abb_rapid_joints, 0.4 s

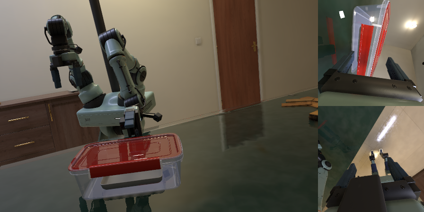R joints -55 35 -21 74 -9 78 37, 356 72 262, 0 0 -100, 0 -100 0, 94. L joints -11 46 -46 107 -5 -52 -72, 521 414 86, 89 34 -31, 29 11 95, 94. Torso joints 282. Camera 1218 794 330, -91 -36 -19, -34 93 -13
T_ROB_R: MoveAbsJ [-54.5,34.9,-21.4,74.4,-9.3,77.7,37.0], vmax, fine, tool0;
T_ROB_R: g_MoveTo 94.0;
T_ROB_L: MoveAbsJ [-10.6,46.2,-45.8,106.8,-4.6,-51.8,-72.1], vmax, fine, tool0;
T_ROB_L: g_MoveTo 93.6;
Set_torso [281.8];

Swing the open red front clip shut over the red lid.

T_ROB_L: MoveAbsJ [-9.5,47.5,-45.4,101.6,-5.0,-48.0,-71.2], vmax, fine, tool0;
T_ROB_L: g_MoveTo 94.0;
